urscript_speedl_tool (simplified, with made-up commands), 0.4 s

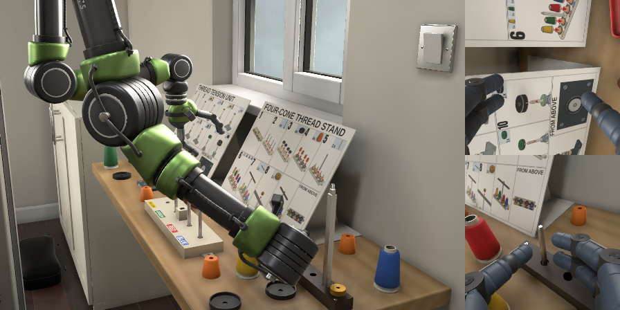R 114 428 936, 40 32 86, 91 0 -42, 20, tips 0 -19 145, 12 18 146, -12 18 147. L -73 361 1459, 60 76 22, -72 64 -26, 81, tips 0 50 146, 12 -48 147, -12 -48 147. Base. Camera 513, 0 27 96, 100 -1 0

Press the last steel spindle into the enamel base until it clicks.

right: speedl(in_tool([0.000, -0.001, 0.063, 0.00, -0.01, 0.01]), a=5)
right: rq_move(215)
right: set_thumb([0.000, 0.000, 0.000])
right: set_index([0.000, 0.000, 0.000])
right: set_middle([0.000, 0.000, 0.000])
left: speedl(in_tool([0.000, 0.000, 0.000, 0.00, 0.00, 0.00]), a=5)
left: rq_move(91)
left: set_thumb([0.000, 0.000, 0.000])
left: set_index([0.000, 0.000, 0.000])
left: set_middle([0.000, 0.000, 0.000])
set_base([0.000, 0.000, 0.000])
